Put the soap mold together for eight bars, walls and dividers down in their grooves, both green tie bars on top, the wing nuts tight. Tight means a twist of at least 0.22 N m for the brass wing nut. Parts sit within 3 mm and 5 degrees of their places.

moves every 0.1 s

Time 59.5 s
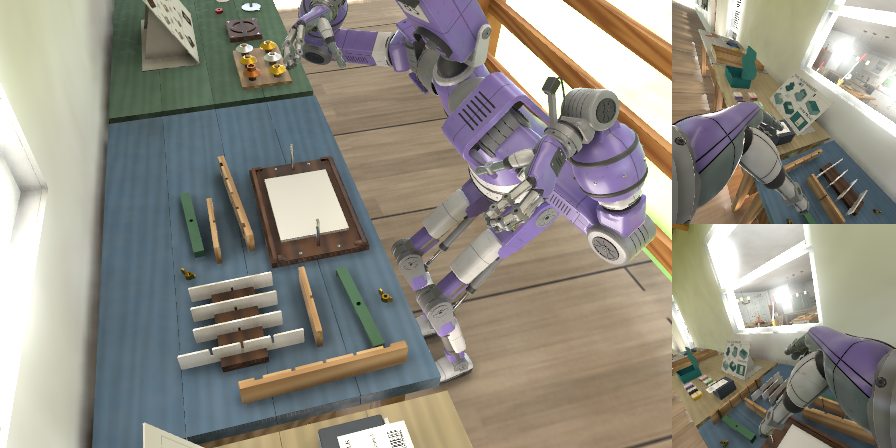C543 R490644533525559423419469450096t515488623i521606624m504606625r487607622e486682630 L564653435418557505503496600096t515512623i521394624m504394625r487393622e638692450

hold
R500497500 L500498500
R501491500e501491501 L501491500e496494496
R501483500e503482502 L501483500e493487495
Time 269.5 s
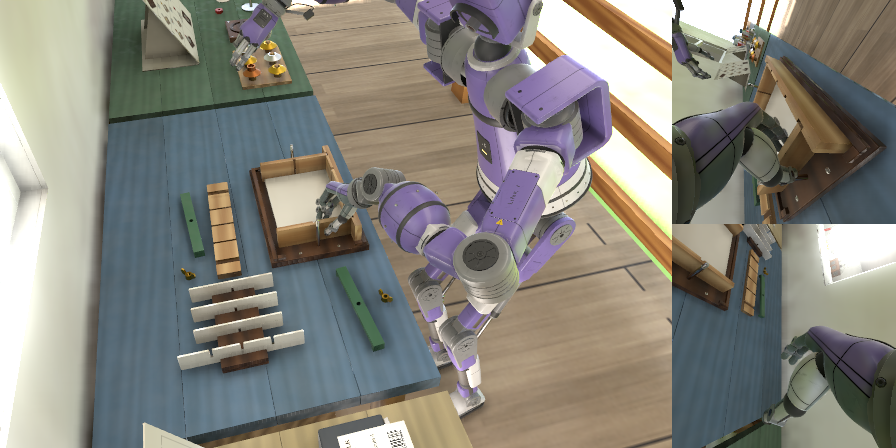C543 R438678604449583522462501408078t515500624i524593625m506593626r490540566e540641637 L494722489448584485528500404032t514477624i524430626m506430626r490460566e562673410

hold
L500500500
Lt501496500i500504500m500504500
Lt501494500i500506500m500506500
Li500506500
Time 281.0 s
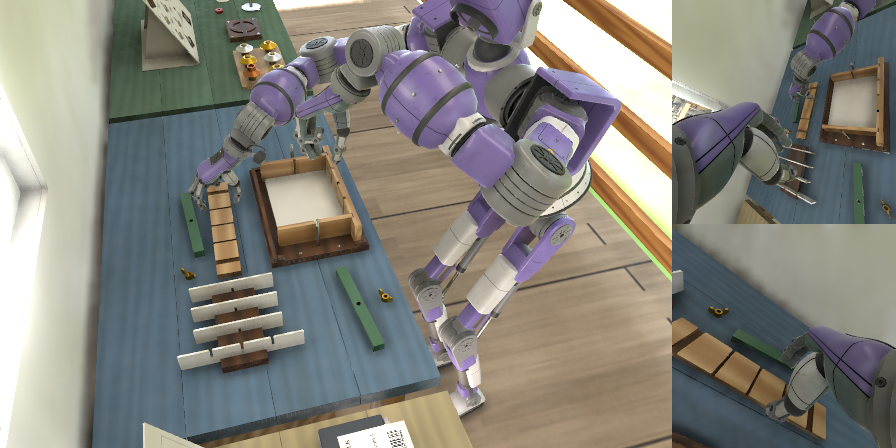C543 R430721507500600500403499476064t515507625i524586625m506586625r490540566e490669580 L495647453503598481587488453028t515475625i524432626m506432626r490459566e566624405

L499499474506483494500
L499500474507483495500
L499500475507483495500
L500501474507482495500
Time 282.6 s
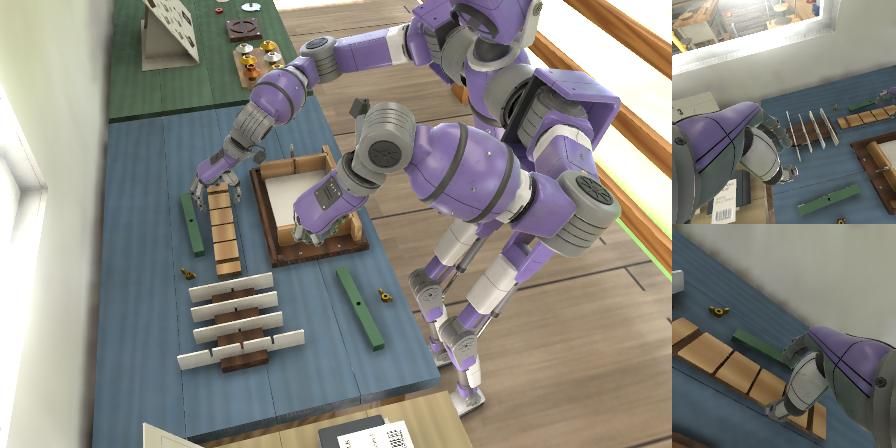C543 R430721507500600500403499475064t515507625i524586625m506586625r490540566e490668580 L497651412508591541589475539028t515475625i524432626m506432626r490459566e583632398

L502507475508483502500
L502508475508483503500
L502512481506487502500
L501515487504491502500
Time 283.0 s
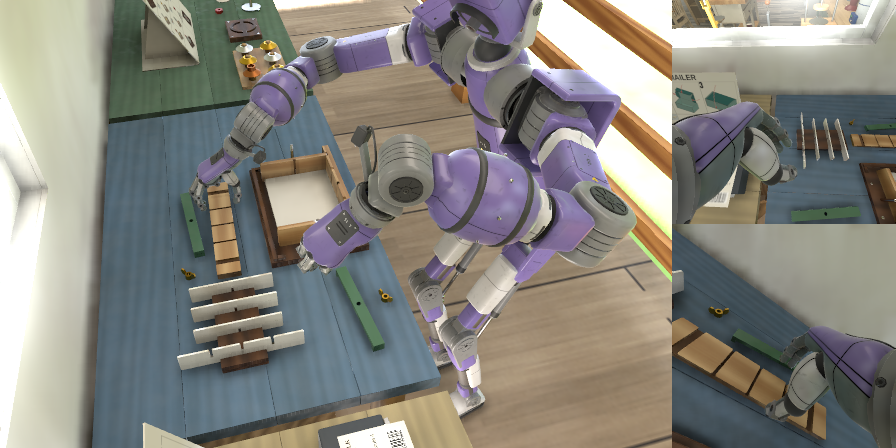C543 R430721507500600500403499475064t515507625i524586625m506586625r490540566e490668580 L497655402495586551579472555028t515475625i524432626m506432626r490459566e589635396

L500511494
L500504498500499500500
hold
hold
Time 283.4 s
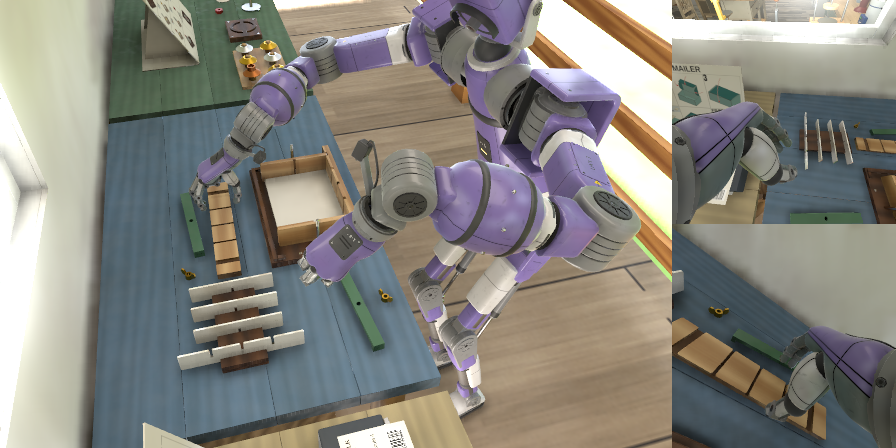C543 R430721507500600500403499475064t515507625i524586625m506586625r490540566e490668580 L497658401492585552577472557028t515475625i524432626m506432626r490459566e590637396

R500508500
R500515501
R501519501 L500500500
R500517501500501500500
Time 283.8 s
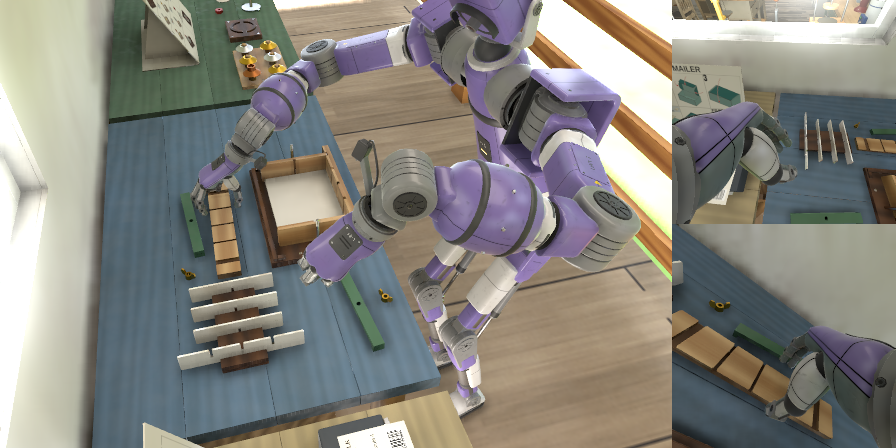C543 R430726508500600500403500475064t515507625i524586625m506586625r490540566e491671580 L497658401492585552577472557028t515475625i524432626m506432626r490459566e590636396

R500517500
R500514500
R500512500
R500510500
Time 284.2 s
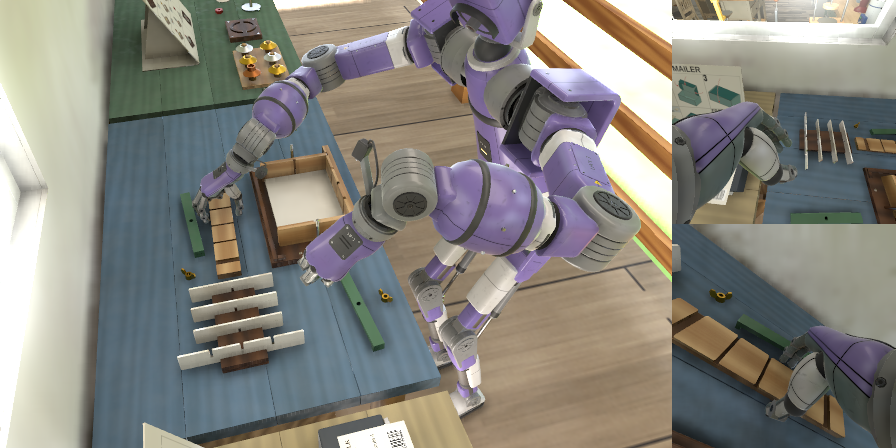C543 R430732508500600500403500476064t515507625i524586625m506586625r490540566e492673579 L497658401492585552577472557028t515475625i524432626m506432626r490459566e590636396

R500506500
R500502500
hold
hold
Rt500505500i500495500m500495500
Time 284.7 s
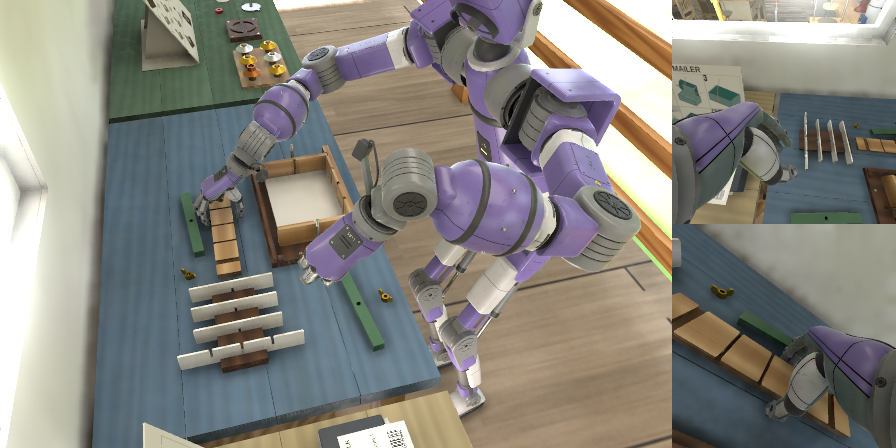C543 R430734508500600500403500476064t515507625i524586625m506586625r490540566e492674578 L497658401492585552577472557028t515475625i524432626m506432626r490459566e590636396

hold
Ri500495500m500495500
Rt500504500i500495500m500495500
Rt500504500i500495500m500495500
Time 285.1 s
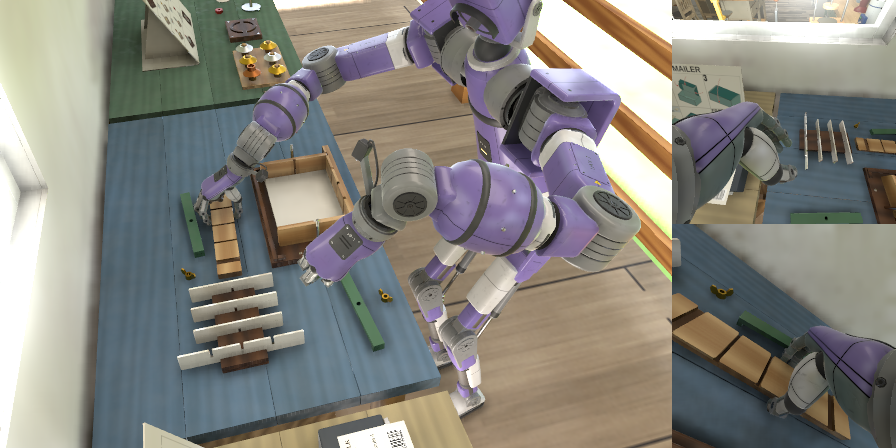C543 R430734508500600500403500476052t515513625i524580625m506580625r490540566e492674578 L497658401492585552577472557028t515475625i524432626m506432626r490459566e590636396

Ri500495500m500495500
Rt499500500i500499500m500499500
Rt500513498i499494499m500494498r500500498
Rt502527495i499488498m500489497r500500497
Rt503535491i499483497m500484495
R500500500r500500497
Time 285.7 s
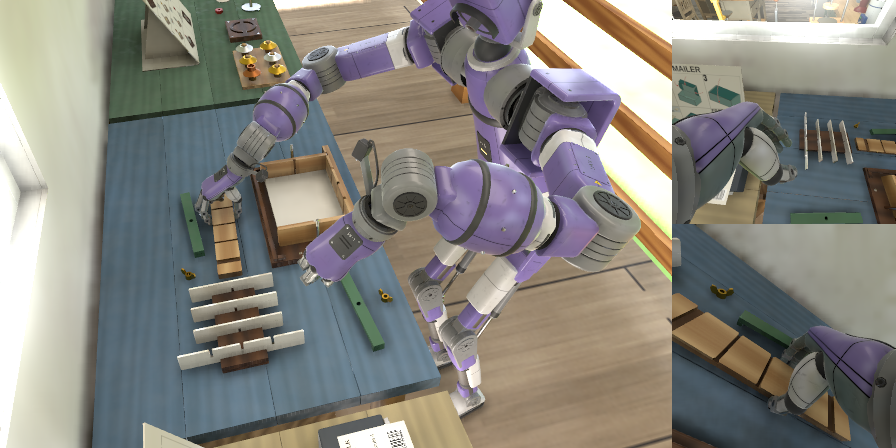C543 R430734508500600500403500476047t515516624i524578625m506578625r490540563e492674578 L497658401492585552577472557028t515475625i524432626m506432626r490459566e590636396

Rt503535490i498481496m500482495r500500497
hold
Rm499482495r500500497
hold
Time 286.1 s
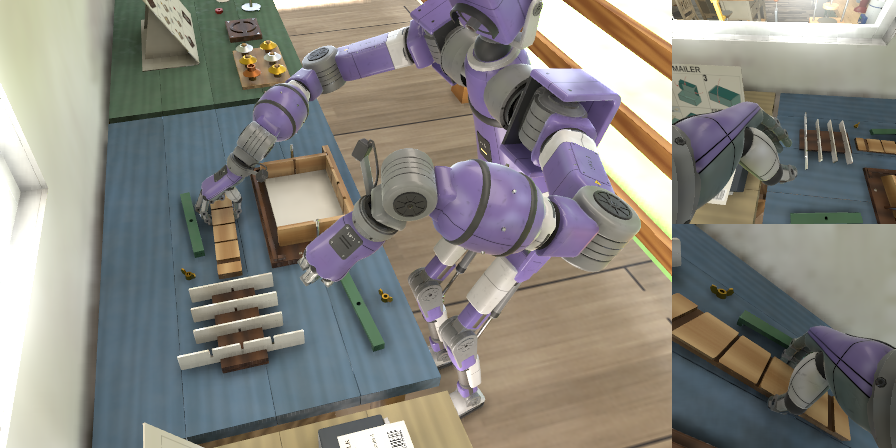C543 R430734508500600500403500476047t515516624i524578625m506578625r490540560e492674578 L497658401492585552577472557028t515475625i524432626m506432626r490459566e590636396

Rr500501497
R500498500
R500495500
R499490500500500500500r500501498
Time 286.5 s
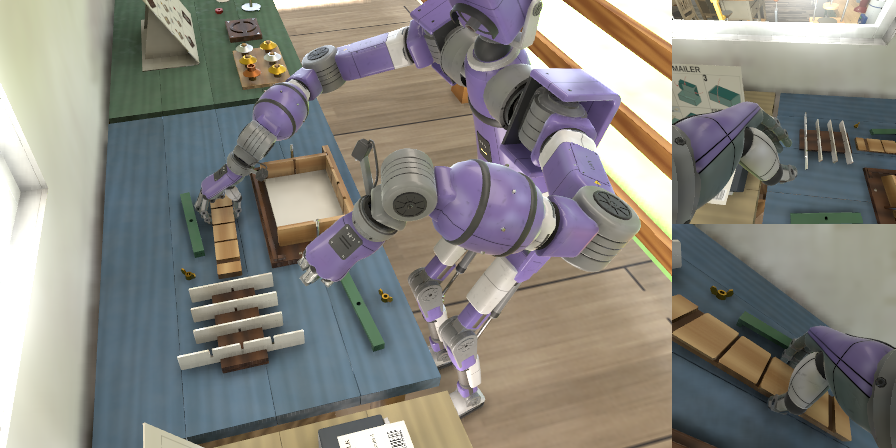C543 R430733508500600500403500476047t515516624i523578625m506578625r490541557e492674579 L497658401492585552577472557028t515475625i524432626m506432626r490459566e590637396

R500486500
R500482501
R499477503
R498473504e496485506
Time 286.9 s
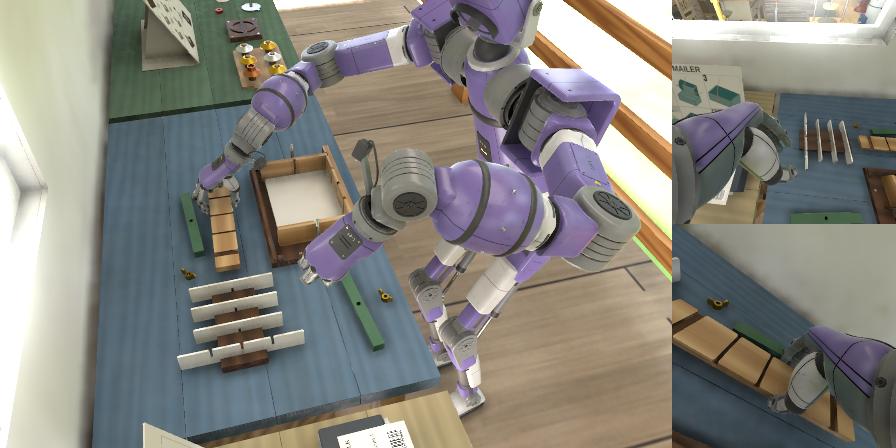C543 R430725508500600500403500476047t515516624i523578625m506578625r490542556e491671580 L497658401492585552577472557028t515475625i524432626m506432626r490459566e590636396

R499472503
R499473503
R499475503
R499481503
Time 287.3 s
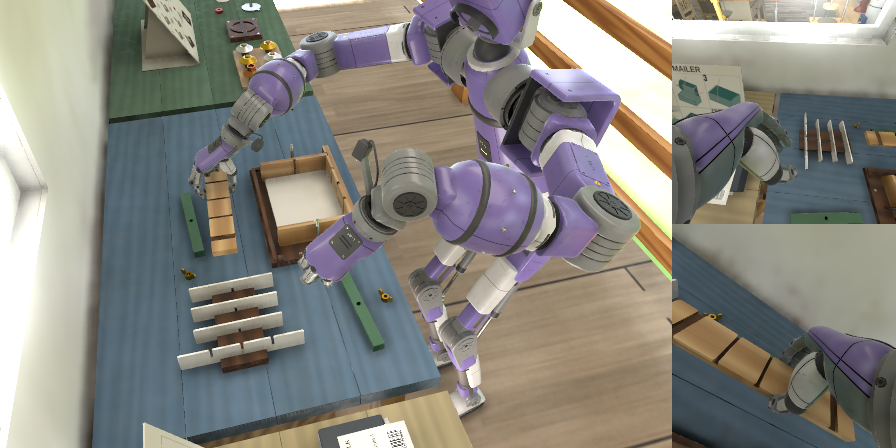C543 R429714510500600500403500476047t515516624i523578625m506578625r490542556e490666582 L497658401492585552577472557028t515475625i524432626m506432626r490459566e590637396

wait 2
R500500500
hold
Rr500498504
hold
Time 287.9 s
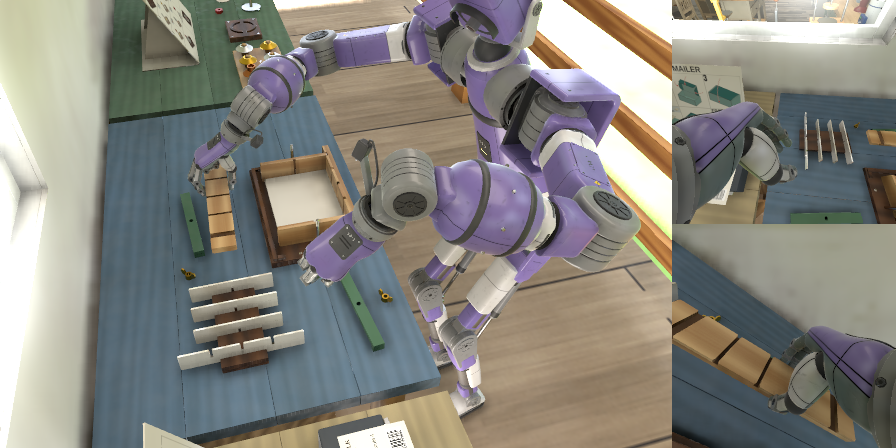C543 R429713510500600500403500476047t515516624i523578625m506578625r490541557e490665583 L497658401492585552577472557028t515475625i524432626m506432626r490459566e590637396

Rr500498504
Rr500497503
hold
Rr500497503
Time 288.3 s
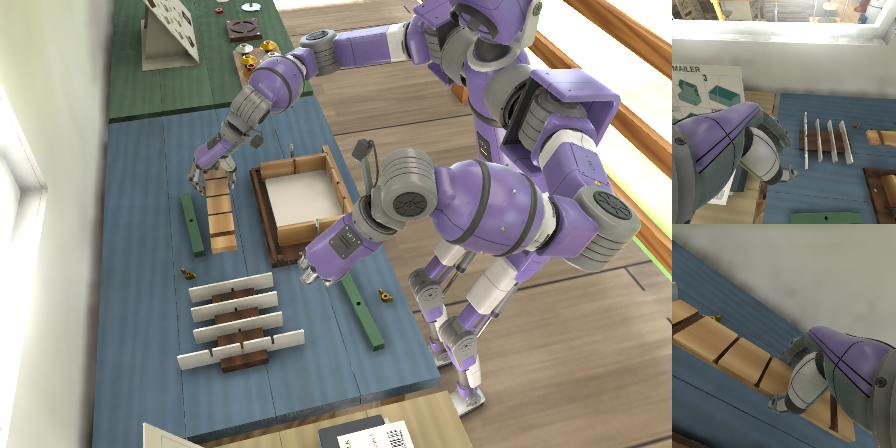C543 R429713510500600500403500476047t515516624i523578625m506578625r490537562e490665583 L497658401492585552577472557028t515475625i524432626m506432626r490459566e590637396

hold
hold
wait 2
R500486500 Lt500504500i500495500m500495500
R500472500 Lt500506500i500494500m500494500
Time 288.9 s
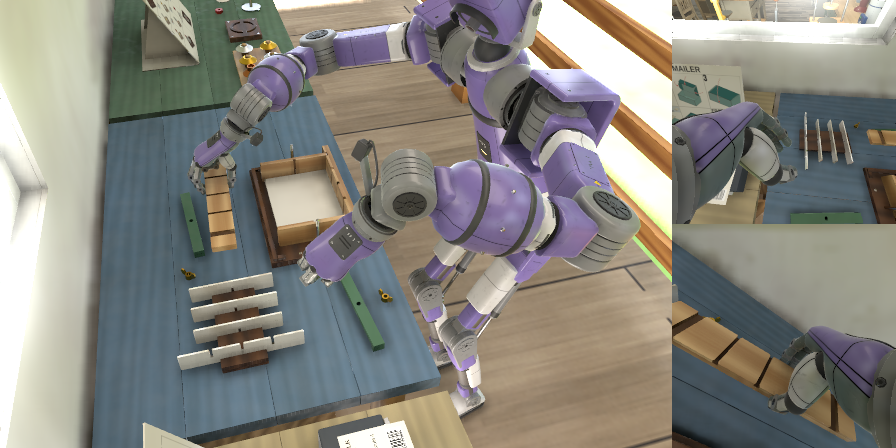C543 R429709510500600500403500476047t515516624i523578625m506578625r490536564e490664583 L497658401492585552577472557032t515476625i524429626m506430626r490459566e590637396

R500456500
R500450500e495476499
R500443499e495473497
R501445498500499500500e495475495
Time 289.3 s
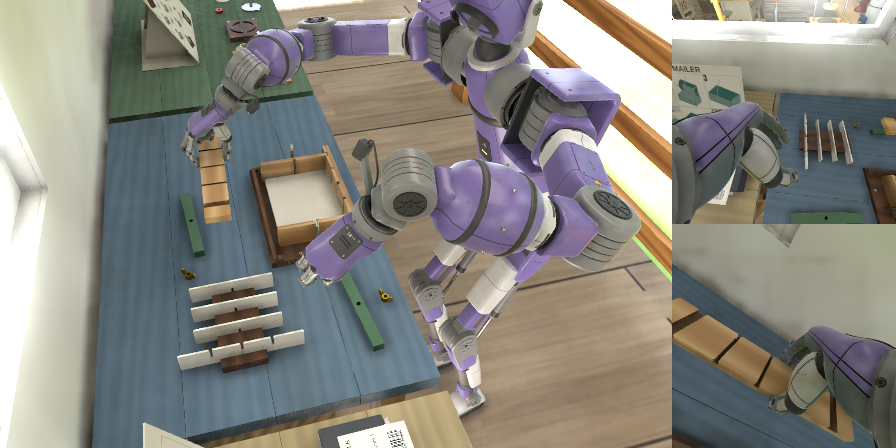C543 R429689510500600500403500476047t515516624i523578625m506578625r490536564e488656582 L497658401492585552577472557039t515480625i524426626m506426626r490459566e590636396

R501443496e495474492 Le502497500
R503445495500498501500e496475491
R505447489500496504500e497477490
R509455481500493506500e497480488
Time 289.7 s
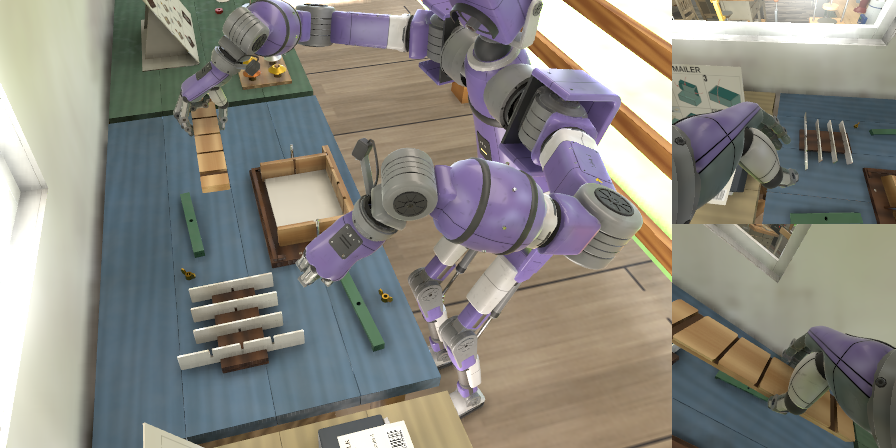C543 R431667506496600500404496472047t515516624i523578625m506578625r490536564e486645579 L497658401492585552577472557039t515480625i524426626m506426626r490459566e591635396

R514470470500490509500
R517481463499487512500
R519489459499486513500
R519492460498486512500
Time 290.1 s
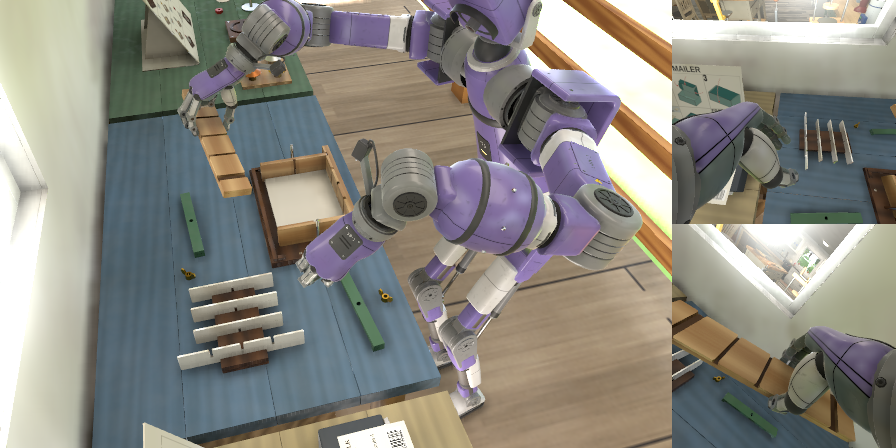C543 R437659491480598497413480455047t515516624i523578625m506578625r490536564e485643574 L497658401492585552577472557039t515480625i524426626m506426626r490459566e591636396

R519494460497486512500
R519495460496486513500e499503489
R519496461496486513500e499503489
R519499461495485512500e499506488
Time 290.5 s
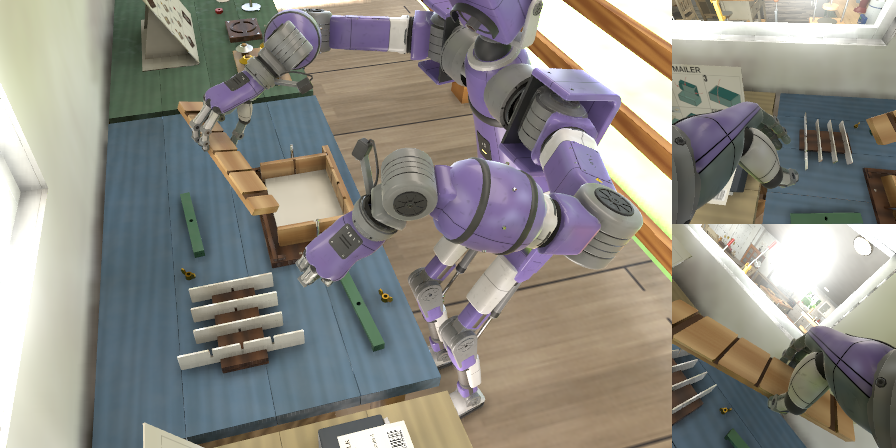C543 R445657474464592486429463440047t515516624i523578625m506578625r490536564e485644569 L497658401492585552577472557039t515480625i524426626m506426626r490459566e591635396

R519502460495485511500
R518502461494486511500 L499499500501499500500
R518504462493486511500 L496494501502498500500
R518506462493486511500 L492489503504497499500
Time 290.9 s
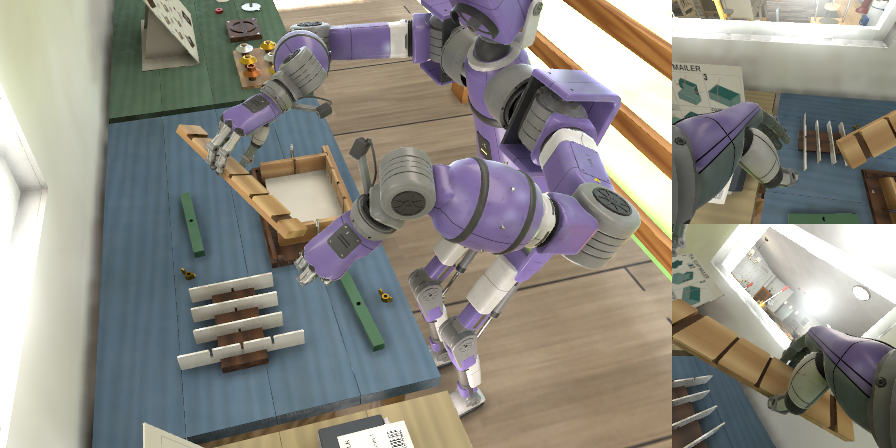C543 R452658459455585472447449432047t515516624i523578625m506578625r490536564e485649563 L496657401492585553576471558039t515480625i524426626m506426626r490459566e590635396

R518507462492486510500e501516486 L485489506508494497500
R517509462491486510500e502518485 L478492509512492496500
R516511462491486510500e504522484 L475496509513491496500
R516512463491486509500e505524483 L475498509513491497500
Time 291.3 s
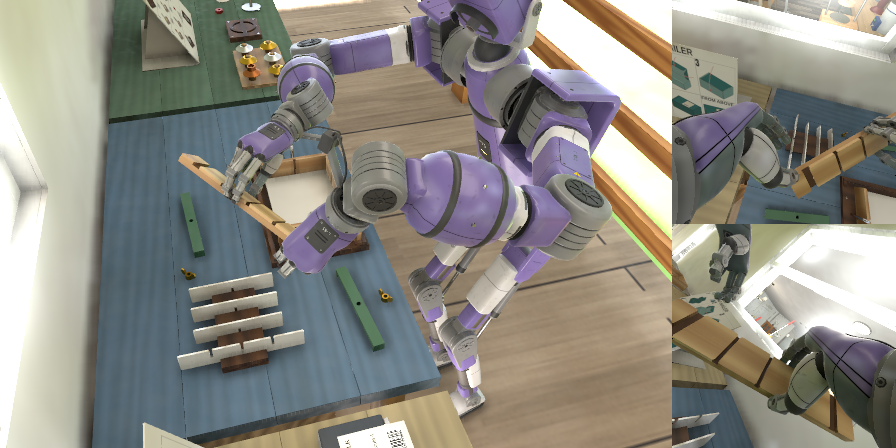C543 R460661440451572451472434431047t515516624i523578625m506578625r490536564e486657556 L487653405489575565567457560039t515481625i524426626m506426626r490459566e580633398

R515512468492488507500 L475501510514491498500
R512510476494491506500 L475503510514490498500
R506504487496495503500 L475505510514490498500
R501501496498498501500 L477507509513491499500
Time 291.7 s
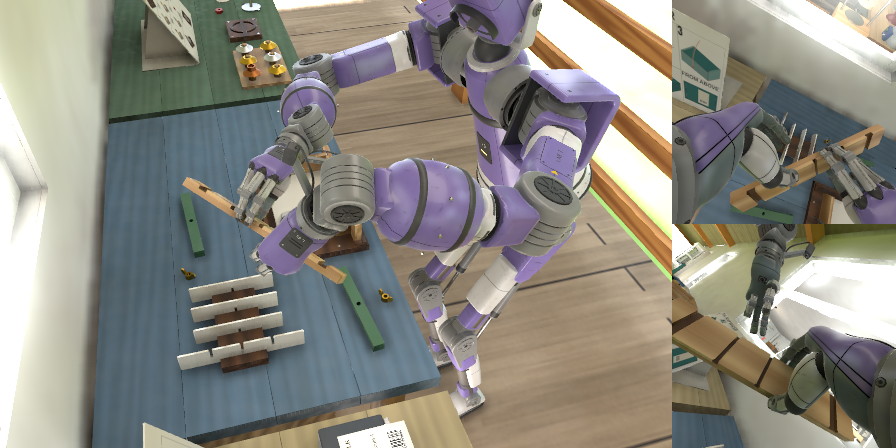C543 R464664431452565440485427433047t515516624i523578625m506577625r490536564e488664551 L476654409481561577558443559039t515481625i524426626m506426626r490459566e571634401

L481508508511493499500
L486506506509494500500
L493503503
hold
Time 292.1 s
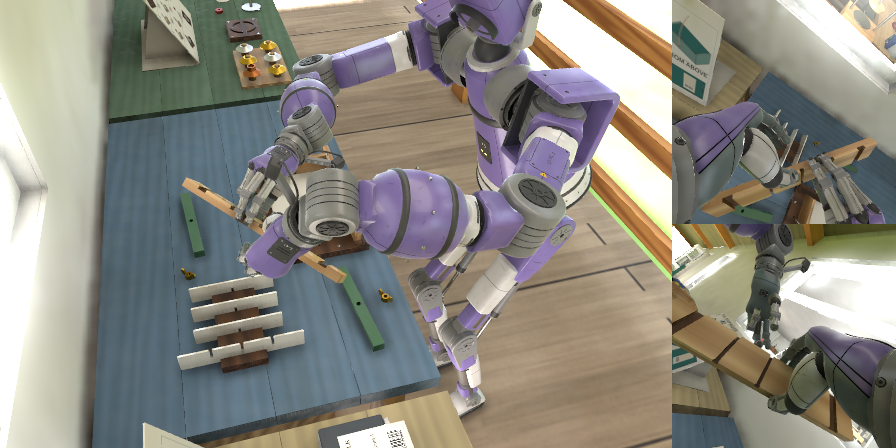C543 R464664431453564440485427433047t515516624i523578625m506577625r490536564e488665551 L471656411476553582554437556039t515481625i524426626m506426626r490459566e567636402

hold
L500500500
L500501501
L500504506500499499500
L501508511500498499500
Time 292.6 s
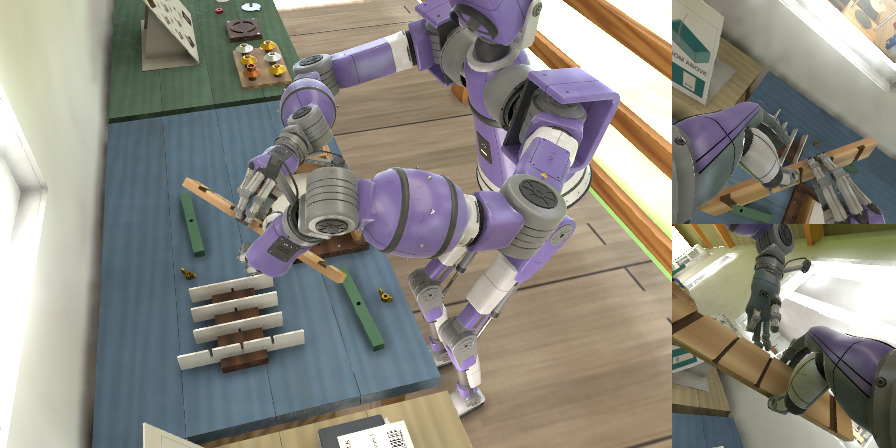C543 R464664431453564440485427433047t515516624i523578625m506577625r490536564e488665551 L471657413476553581553437557039t515481625i524426626m506426626r490459566e567636402

L502510514500498499500
L502511514
L501511513500499500500
L500510512
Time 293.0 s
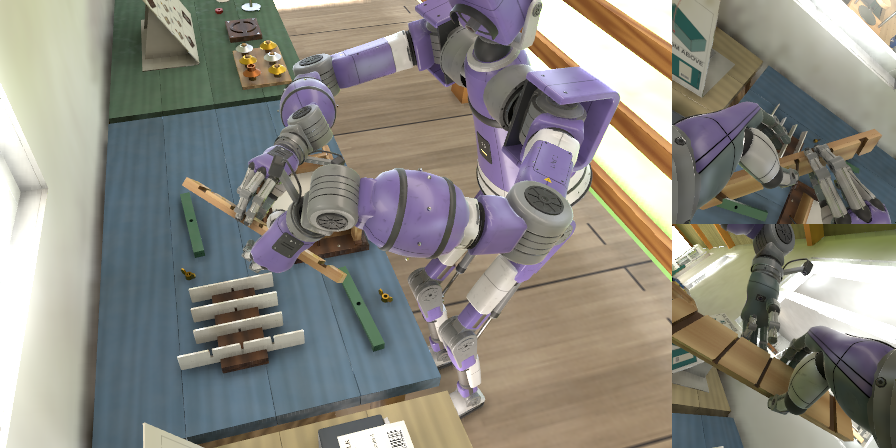C543 R464664431453564440485427433047t515516624i523578625m506577625r490536564e488665551 L471661419474553581551437558039t515481625i524426626m506426626r490459566e570638401

L500510511
L500508509
L500505506
hold
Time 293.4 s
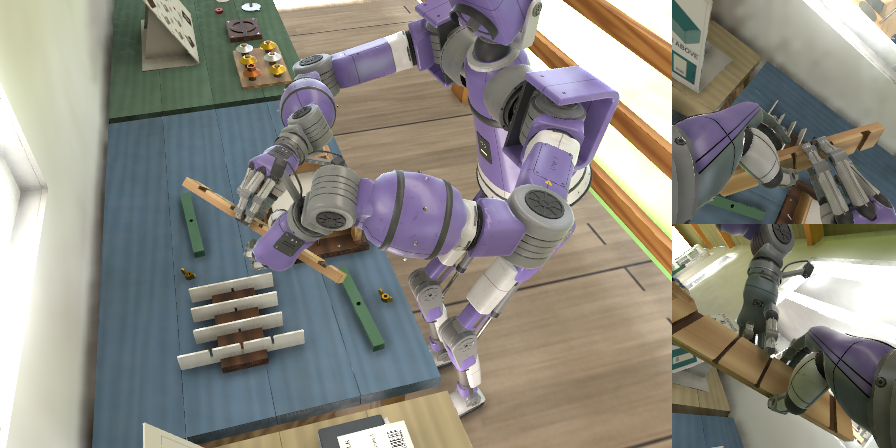C543 R464664431453564440485427433047t515516624i523578625m506577625r490536564e488665551 L471664422474553581551437558039t515481625i524426626m506426626r490459566e570640400

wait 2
Lt500493500i500506500m500506500
hold
Lt500493500i500506500m500506500
Lt500494500i500507500m500506500
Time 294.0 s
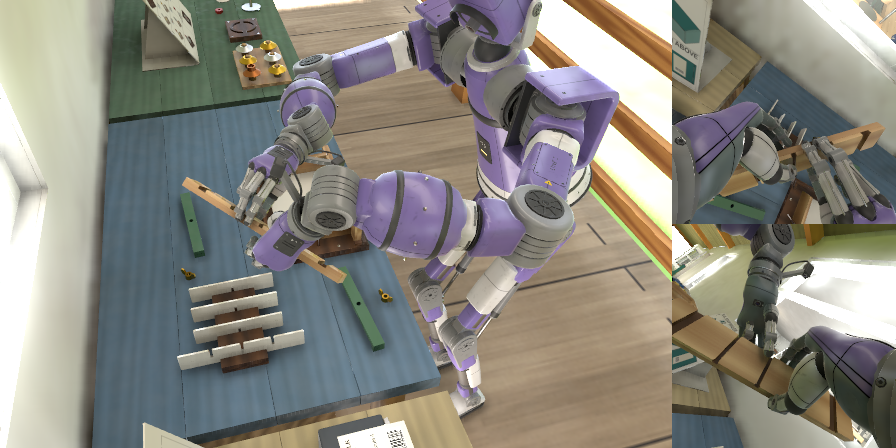C543 R464664431453564440485427433047t515516624i523578625m506577625r490536564e488665551 L471664422474553581551437558026t515473625i524432626m506432626r490459566e570640400

Lt500495500i500506500m500506500
Lt500495500i500507500m500506500
Lt500495500i500507500m500506500
Lt500495500i500507500m500506500
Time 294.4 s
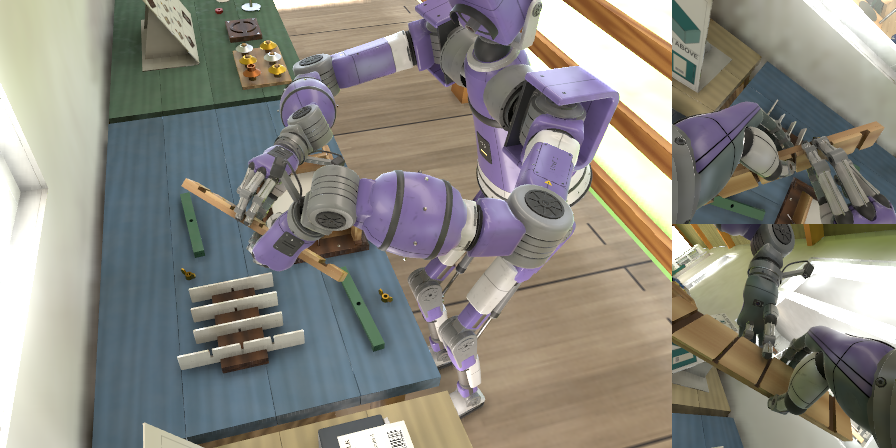C543 R464664431453564440485427433047t515516624i523577625m506577625r490536564e488665551 L471664422474553581551437558014t515468625i524440626m506440626r490459566e570640400

Lt500500499i500502499m500506499
Lt501492497i499505498m500503498
L500500501t502483494i498508496m500506496r500500497
Lt502477492i498511496m500508495
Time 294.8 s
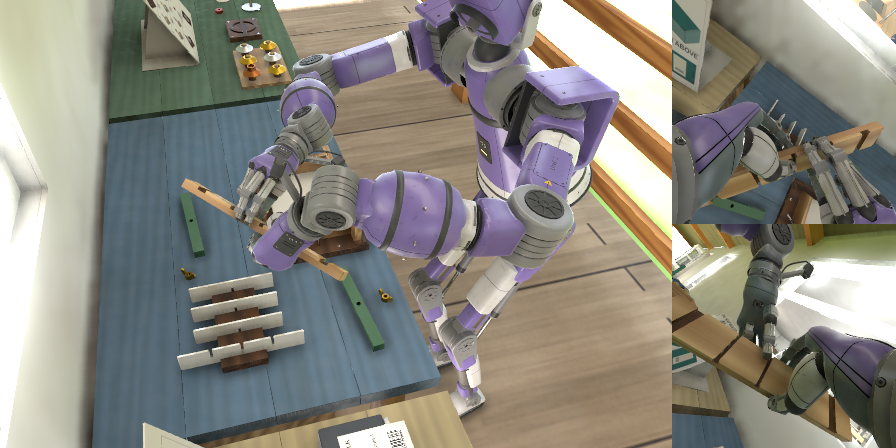C543 R464664431453564440485427433047t515516624i523577625m506577625r490536564e488665551 L471664422474553581551437558012t515468624i524441626m506441625r490459565e570640400

Lr500500497
Lr500500497
Lt502480493m499509496
Lr500500497
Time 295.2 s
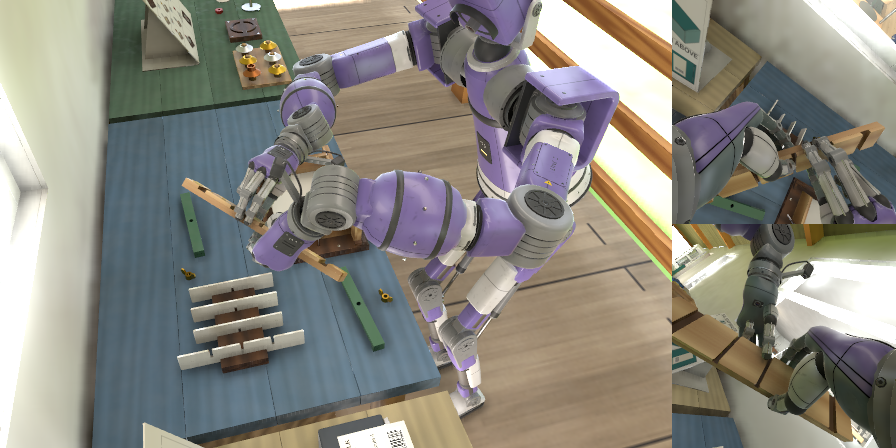C543 R464664431453564440485427433047t515516624i523577625m506577625r490536564e488665551 L471664422474553581551437558011t515467624i525441625m507441625r490459560e570640400

hold
Lr500499497
hold
hold
Lr500499498
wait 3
Lr500501503
